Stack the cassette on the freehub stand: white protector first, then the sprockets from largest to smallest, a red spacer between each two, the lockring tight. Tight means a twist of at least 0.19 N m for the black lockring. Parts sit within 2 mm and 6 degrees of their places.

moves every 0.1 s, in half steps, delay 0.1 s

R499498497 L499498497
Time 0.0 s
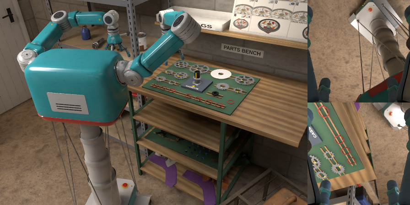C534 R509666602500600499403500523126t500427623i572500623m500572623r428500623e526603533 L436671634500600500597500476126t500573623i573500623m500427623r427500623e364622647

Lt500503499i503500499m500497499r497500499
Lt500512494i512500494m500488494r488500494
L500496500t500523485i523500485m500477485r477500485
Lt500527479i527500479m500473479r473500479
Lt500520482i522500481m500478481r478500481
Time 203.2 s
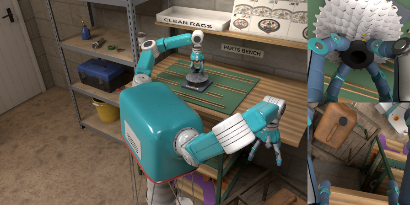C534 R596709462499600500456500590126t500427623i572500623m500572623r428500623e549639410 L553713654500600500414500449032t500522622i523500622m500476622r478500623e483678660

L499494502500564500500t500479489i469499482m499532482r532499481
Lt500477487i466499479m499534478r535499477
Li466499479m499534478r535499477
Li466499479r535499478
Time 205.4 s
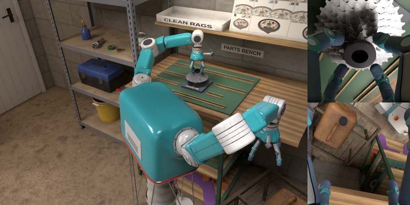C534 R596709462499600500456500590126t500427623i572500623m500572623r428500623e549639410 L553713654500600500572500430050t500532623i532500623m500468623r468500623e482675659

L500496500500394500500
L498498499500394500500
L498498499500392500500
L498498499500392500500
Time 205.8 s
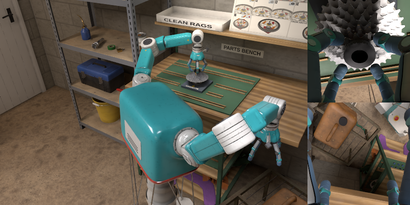C534 R596709462499600500456500590126t500427623i572500623m500572623r428500623e549639410 L553713654500600500600500503051t500533623i532500623m500468623r468500623e482674659

L500498500502394501500e497486496
L500496500502394501500
L498496499500392500500
L498498499500392500500
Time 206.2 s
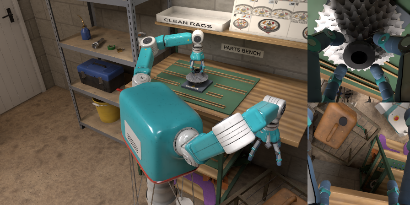C534 R596709462499600500456500590126t500427623i572500623m500572623r428500623e549639410 L553713654500600500568500573051t500533623i532500623m500468623r468500623e481672659

L498498499502394501500
L498498499502394501500
L498498499500392500500
L498496499500392500500
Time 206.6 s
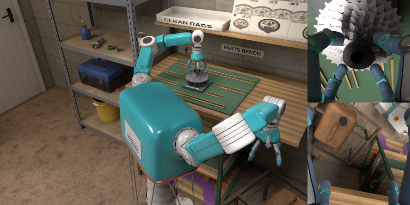C534 R596709462499600500456500590126t500427623i572500623m500572623r428500623e549639410 L553713654500600500495500600051t500533623i532500623m500468623r468500623e481671658

L500496500500400500500
L500498500500438500500
L498498499500478500500
hold
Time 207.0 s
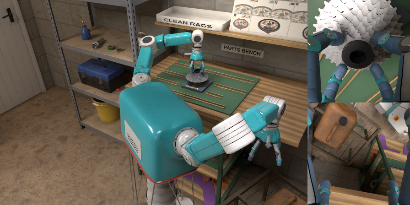C534 R596709462499600500456500590126t500427623i572500623m500572623r428500623e549639410 L553713654500600500434500575051t500533623i532500623m500468623r468500623e481671658

hold
Lt500495500i496500500m500504500r504500500
Lt500494500i495500500m500505500r505500500
Lt500494500i495500500r505500500
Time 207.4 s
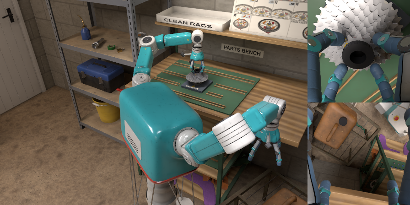C534 R596709462499600500456500590126t500427623i572500623m500572623r428500623e549639410 L553713654500600500433500574047t500530623i531500623m500470623r470500623e481671658

Lt500494500i495500500m500505500r505500500
Lt500494500i495500500m500505500r505500500
Lt500494500i495500500m500502500r505500500
Lt500499500i495500500m500499500r501500500
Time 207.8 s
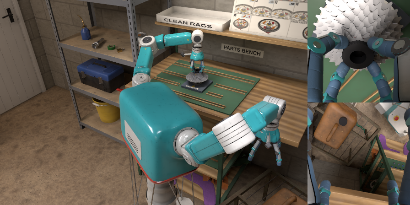C534 R596709462499600500456500590126t500427623i572500623m500572623r428500623e549639410 L553713654500600500433500574036t500523624i525500623m500474623r475500624e481671658

Lt500494497i493500497m500508497r508500497
Lt500484492i480500490m500523490r522500490
Lt500476487i469500482m500533482r532500481
L500496500500508500500t500481491i475500487m500527487r527500486
L500496500500544500500t500479489i472500485m500530484r529500484
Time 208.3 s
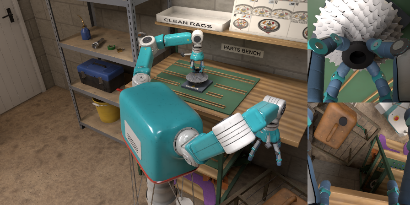C534 R596709462499600500456500590126t500427623i572500623m500572623r428500623e549639410 L553713654500600500434500575032t500521623i523500623m500475623r477500623e481671658

L500496500501584498500e500500500
L498496499501606498500
L498496499500610500500
L498496499500610500500
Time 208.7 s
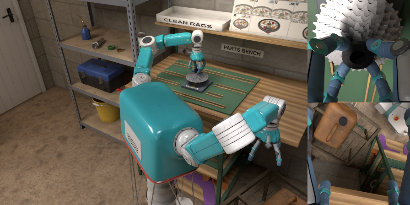C534 R596709462499600500456500590126t500427623i572500623m500572623r428500623e549639410 L553713654501600500490500599032t500521623i523500622m500475623r477500623e481671658

L498496499500610500500t500477487i470500482m500532481r532500481
L496496498500610500500e500500500
L496496498500610500500t500475485i467500479m500535478r534500478
L496496498500610500500
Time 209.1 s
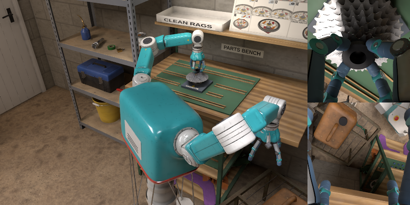C534 R596709462499600500456500590126t500427623i572500623m500572623r428500623e549639410 L553713654500600500565499576032t500521623i523500622m500476623r477500623e481672659

L496496500500610500500
L496496500500608500500
L496496500500608500500
L496496500500610500500
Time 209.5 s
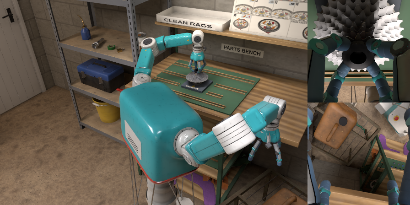C534 R596709462499600500456500590126t500427623i572500623m500572623r428500623e549639410 L553713654501600500600499504032t500521623i522500622m500476623r477500623e482674659

L495496502500610500500e500498500
L495496502500610500500
L495496502500610500500
L495496502500608500500
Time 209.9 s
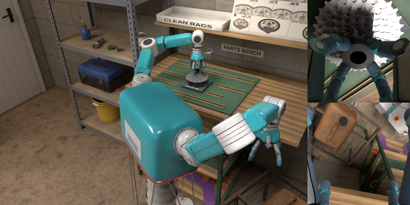C534 R596709462499600500456500590126t500427623i572500623m500572623r428500623e549639410 L553713654501600500571499430032t500521623i523500622m500476622r477500623e482674659

L496496503500608500500
L496494505500610500500
L496494505500610500500
L498496504500608500500
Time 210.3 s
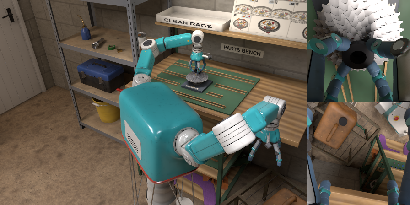C534 R596709462499600500456500590126t500427623i572500623m500572623r428500623e549639410 L553713654501600500498500400032t500521623i523500622m500476622r477500623e482676660

L498496504500610500500e500500500
L498494504500610500500
L498494504500608500500
L498494504501610498500
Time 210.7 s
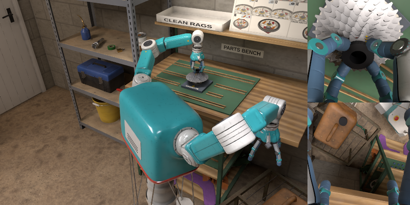C534 R596709462499600500456500590126t500427623i572500623m500572623r428500623e549639410 L553713654500600500426500433032t500521623i523500622m500476622r477500623e482677660

L499494502501602498500
L501494503500564500500
L501494503500524500500
hold
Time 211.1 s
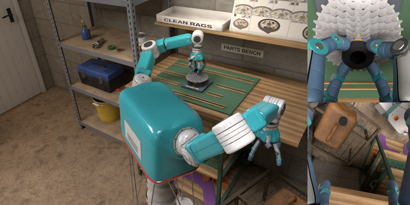C534 R596709462499600500456500590126t500427623i572500623m500572623r428500623e549639410 L553713654500600500401500486032t500521623i523500622m500476622r477500623e483679660

hold
L499494502501496498500t500480490i474500486m499527486r527500485
L499494502501492498500t500493497i490500496m500510496r510500496
L501494503500486500500t500501500i501500500m500499500r499500500
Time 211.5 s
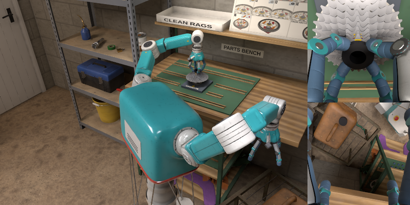C534 R596709462499600500456500590126t500427623i572500623m500572623r428500623e549639410 L553713654500600500401500486032t500521623i523500623m500475623r477500623e483679660

L501494503500474500500t500502500i502500500m500498500r498500500
L500496500500442500500t500503500i502500500m500497500r497500500
L500496500502410501500t500503500i503500500m500497500r496500500
L500498500502394501500t500508499i506500499m500493500r493500500e496492498
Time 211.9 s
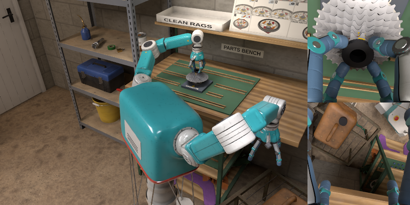C534 R596709462499600500456500590126t500427623i572500623m500572623r428500623e549639410 L553713654500600500411500455039t500526623i527500623m500473623r474500623e483678660

L498498499500392500500i506500500m500496500
L498496499500392500500t500504500i504500500
L498496499500394500500
L498498499500394500500
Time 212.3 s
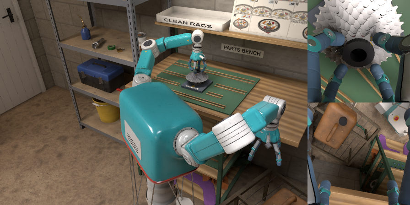C534 R596709462499600500456500590126t500427623i572500623m500572623r428500623e549639410 L553713654500600500470500405050t500532623i532500623m500468623r468500623e482677660

L498498499502392501500e496490498
L498498499502392501500
L500498500501394498500
L500498500501394498500
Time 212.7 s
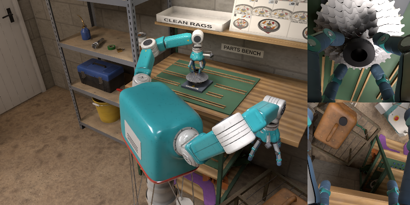C534 R596709462499600500456500590126t500427623i572500623m500572623r428500623e549639410 L553713654500600500547500412050t500532623i532500623m500468623r468500623e482675659

L498496499500392500500
L498496499500392500500
L498498499500394500500e499490497
L498498499500394500500
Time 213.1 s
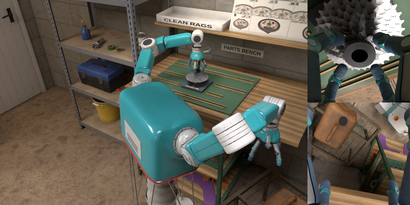C534 R596709462499600500456500590126t500427623i572500623m500572623r428500623e549639410 L553713654501600500596499473050t500532623i532500623m500468623r468500623e482675659

L498496499500394500500
L498496499502392501500
L500498500502392501500
L500498500500392500500
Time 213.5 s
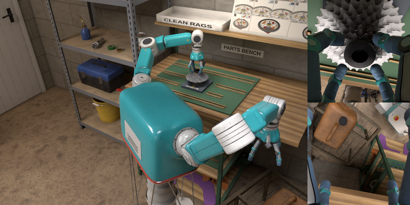C534 R596709462499600500456500590126t500427623i572500623m500572623r428500623e549639410 L553713654500600500587499550050t500532623i532500623m500468623r468500623e481673659

L498498499500394500500e496492498
L498496499500394500500
L498496499500392500500
L500498500500392500500
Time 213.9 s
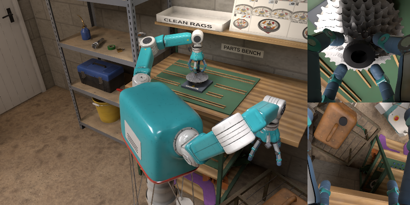C534 R596709462499600500456500590126t500427623i572500623m500572623r428500623e549639410 L553713654501600500525500597050t500532623i532500623m500468623r468500623e481672659

L500498500500394500500
L498498499500394500500e499490497
L498498499500400500500
L498496499500436500500
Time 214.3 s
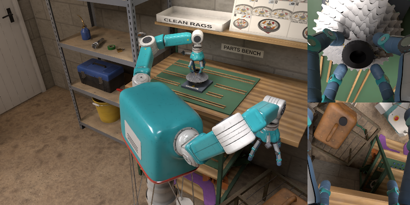C534 R596709462499600500456500590126t500427623i572500623m500572623r428500623e549639410 L553713654501600500449500586050t500532623i532500623m500468623r468500623e481671658

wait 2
L498498499500500500500
hold
Lt500496500i496500500m500504500r504500500
Lt500495500m500505500r505500500
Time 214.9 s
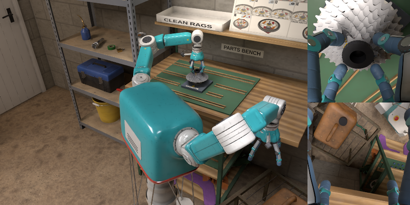C534 R596709462499600500456500590126t500427623i572500623m500572623r428500623e549639410 L553713654501600500433501575050t500532623i532500623m500468623r468500623e481670658

Lt500495500i496500500r505500500
Lt500495500i496500500m500505500r505500500
Lt500495500i496500500m500505500r505500500
Lt500495500i496500500m500502500r505500500
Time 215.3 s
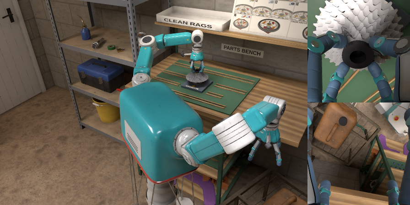C534 R596709462499600500456500590126t500427623i572500623m500572623r428500623e549639410 L553713654501600500433501575038t500525623i527500623m500473623r473500623e481670658

Lt500495500i496500500m500499500r505500500
Lt500500499i495500500r500500499
Lt500494498i493500498m500509497r508500497
Lt500485493i480500491m500524490r522500490
Lt500480490i475500486m500528486r528500485
Lm500526487r527500486
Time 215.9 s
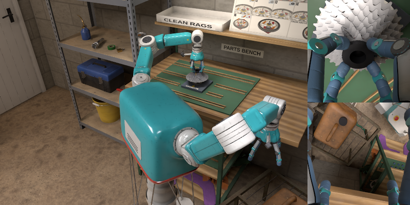C534 R596709462499600500456500590126t500427623i572500623m500572623r428500623e549639410 L553713654500600500434500575034t500522623i523500623m500475623r476500623e481670658

L500496500500508500500t500479489i473500485m500529485r529500484
L500496500500544500500t500477487i470500482m500532482r532500481
L500496500500586500500t500482491i476500487m500526487r526500487
L498496499500606500500
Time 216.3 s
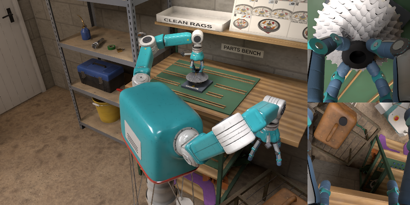C534 R596709462499600500456500590126t500427623i572500623m500572623r428500623e549639410 L553713654500600500444500583032t500521623i523500622m500475623r477500623e481670658

L498496499500608500500
L498496499500608500500
L498496499500608500500t500480489i473500484m500529484r529500483e500500500
L496496498500610500500t500481490i475500486m500527486r528500485
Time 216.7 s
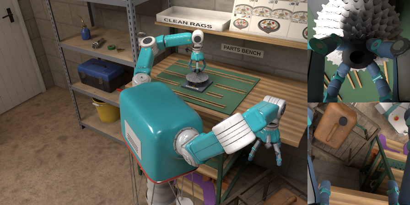C534 R596709462499600500456500590126t500427623i572500623m500572623r428500623e549639410 L553713654500600500520500598033t500521623i523500622m500475623r477500623e481672659

L496496498498610499500t500479488i472500483m500530483r531500482
L496496498498608499500t500476486i469500480m500533480r533500479
L496496500500608500500t500475486i467500479m500534479r535500478
L496496500500610500500
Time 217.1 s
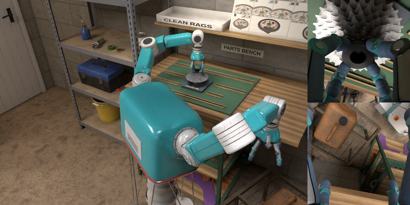C534 R596709462499600500456500590126t500427623i572500623m500572623r428500623e549639410 L553713654501600500585500553032t500521623i523500622m500476623r477500623e482673659

L496496500500610500500
L496496500500610500500e496500500
L495494502500608500500
L495494502500608500500
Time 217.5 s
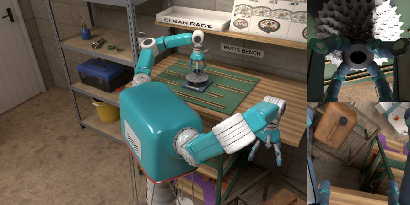C534 R596709462499600500456500590126t500427623i572500623m500572623r428500623e549639410 L553713654500600500596500474032t500521623i522500622m500476623r477500623e482674659

L495496502500608500500
L495494502500608500500
L496494503500610500500
L496494505500610500500
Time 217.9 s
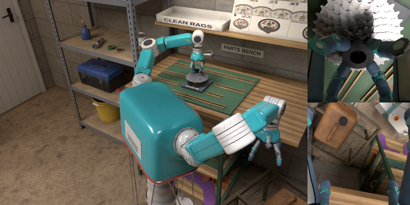C534 R596709462499600500456500590126t500427623i572500623m500572623r428500623e549639410 L553713654500600500548500412032t500521623i523500622m500476623r477500623e482676659

L496494505501608498500e497502501
L496494503501608498500
L498494504500608500500
L498494504500610500500t500475485i467501479m499534479r534501478
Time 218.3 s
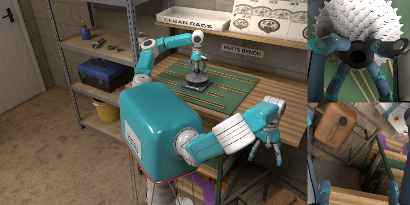C534 R596709462499600500456500590126t500427623i572500623m500572623r428500623e549639410 L553713654500600500469500405032t500521623i523500622m500476623r477500623e482677660

L498494504500610500500i468501479m499534479r534501478e500500500
L498494504500608500500i467501479m499534479r534501478
L501494503498600499500i467501479m499534479r534501478
L501494503499564497500i467501479m499534479r534501478
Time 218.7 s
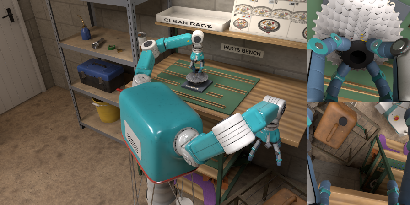C534 R596709462499600500456500590126t500427623i572500623m500572623r428500623e549639410 L553713654500600500409500458032t500521623i523500622m500476623r477500623e483678660

L499494502501524498500i467502479m499534479r534502478
Li467502479m499534479r534502478
Li467502479m499534479r534502478
Lt500481490i474501486m499527486r527501485
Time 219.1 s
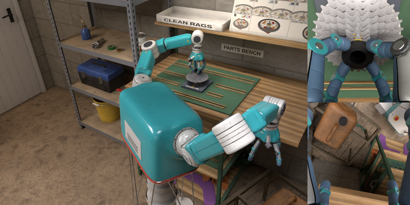C534 R596709462499600500456500590126t500427623i572500623m500572623r428500623e549639410 L553714654500600500401500485032t500521623i523500622m500476623r477500623e482679660

L501494503500496500500t500493497i490501496m500510496r510501496
L501494503500492500500t500501500i501500500m500499500r499500500
L499494502501486498500t500502500i502500500m500498500r498500500
L499496502501474498500t500503500i502500500m500497500r497500500
L500496500500442500500t500503500i503500500m500497500r496500500
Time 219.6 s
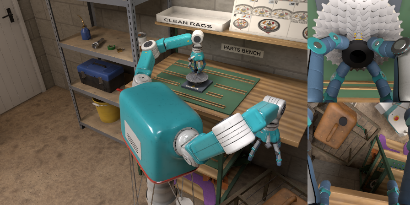C534 R596709462499600500456500590126t500427623i572500623m500572623r428500623e549639410 L553713654500600500402500481037t500524623i525500623m500474623r475500623e483678660

L500496500500410500500t500508500i507500500m500493500r494500500
L500498500500396500500i507500500m500496500
L498498499500392500500i504500500r496500500e496490498
L498498499500392500500t500501500i501500500
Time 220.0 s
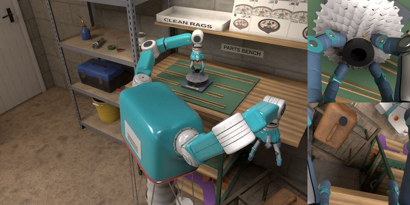C534 R596709462499600500456500590126t500427623i572500623m500572623r428500623e549639410 L553713654501600500428500430049t500531623i531500623m500468623r470500623e482678660

L498496499502394501500
L498498499500394500500
L498498499500392500500
L498498499500392500500
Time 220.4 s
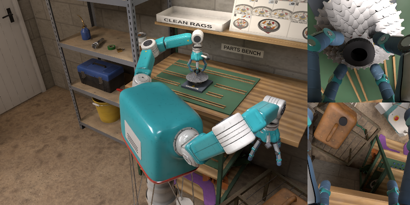C534 R596709462499600500456500590126t500427623i572500623m500572623r428500623e549639410 L553713654501600500500500400050t500532623i533500623m500468623r468500623e482676660

L500496500500394500500e499488497
L500496500500394500500
L498496499502392501500
L498498499502392501500
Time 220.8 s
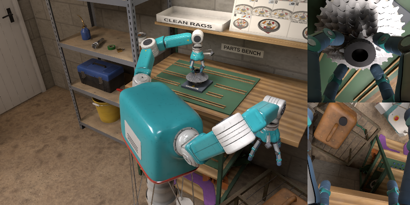C534 R596709462499600500456500590126t500427623i572500623m500572623r428500623e549639410 L553713654500600500572500430050t500532623i533500623m500468623r468500623e482675659

L498498499500394500500
L498498499500394500500
L498498499500392500500
L500496500500392500500
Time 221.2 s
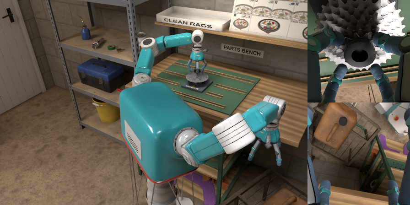C534 R596709462499600500456500590126t500427623i572500623m500572623r428500623e549639410 L553713654500600500600500503050t500532623i533500623m500468623r468500623e482674659

L500496500502392501500e497488496
L498498499502392501500
L498496499500394500500
L498496499500394500500
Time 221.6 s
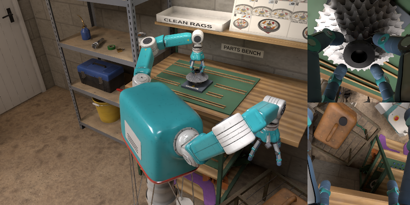C534 R596709462499600500456500590126t500427623i572500623m500572623r428500623e549639410 L553713654500600500567500574050t500532623i533500623m500468623r468500623e481672659

L498498499502392501500
L498498499502392501500
L500498500500394500500
L500498500500394500500
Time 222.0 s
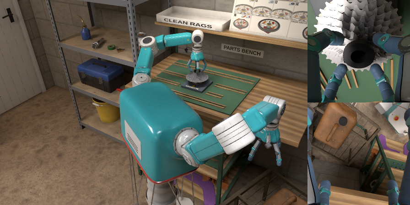C534 R596709462499600500456500590126t500427623i572500623m500572623r428500623e549639410 L553713654500600500494500600050t500532623i533500623m500468623r468500623e481671658

L498498499500400500500e497486496
L498496499500436500500
hold
hold
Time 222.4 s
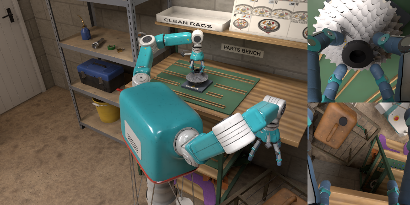C534 R596709462499600500456500590126t500427623i572500623m500572623r428500623e549639410 L553713654500600500434500575050t500532623i533500623m500468623r468500623e481669658

L500498500500500500500
L499498497
hold
Lt500496500i496500500m500504500r504500500
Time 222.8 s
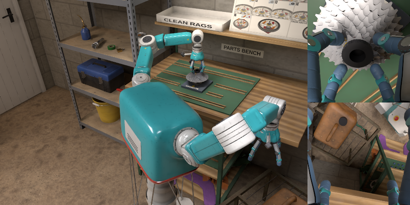C534 R596709462499600500456500590126t500427623i572500623m500572623r428500623e549639410 L553713654500600500432500574050t500532623i533500623m500468623r468500623e481669658

Lt500495500i495500500m500505500r505500500
Lt500495500i495500500r505500500
Lt500495500i495500500m500505500r505500500
Lt500495500i495500500m500505500r505500500
